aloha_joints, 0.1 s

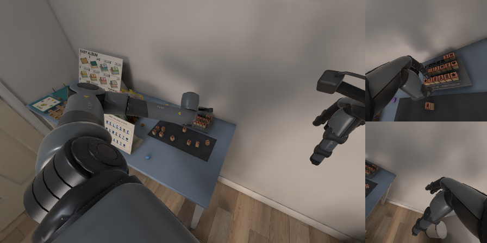R joints 94 67 -55 120 -99 94 -107, 441 -52 382, 0 0 -100, 100 0 0, 96, tips 17 -13 122, 29 106 123, 6 107 125, -18 107 121. L joints 34 79 -59 111 33 -66 94, 571 376 72, -1 0 -100, -81 -59 1, 11, tips 17 -27 123, 25 -66 125, 6 -44 74, -13 -40 66. Torso joints 665. Camera 111 53 621, 53 45 -72, 65 -76 0
[0.591, 1.372, -1.027, 1.945, 0.577, -1.154, 1.638, 0.11, 0.017, -0.027, 0.123, 0.025, -0.066, 0.125, 0.006, -0.044, 0.074, -0.013, -0.040, 0.066, 1.636, 1.173, -0.965, 2.098, -1.729, 1.645, -1.867, 1.00, 0.017, -0.013, 0.122, 0.029, 0.106, 0.123, 0.006, 0.107, 0.125, -0.018, 0.107, 0.121, 0.665]

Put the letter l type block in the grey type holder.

[0.550, 1.365, -1.027, 2.096, 0.513, -1.298, 1.780, 0.12, 0.017, -0.026, 0.124, 0.025, -0.066, 0.125, 0.006, -0.044, 0.074, -0.013, -0.040, 0.066, 1.636, 1.172, -0.966, 2.098, -1.730, 1.645, -1.867, 1.00, 0.017, -0.013, 0.122, 0.029, 0.106, 0.124, 0.006, 0.107, 0.125, -0.018, 0.107, 0.121, 0.665]
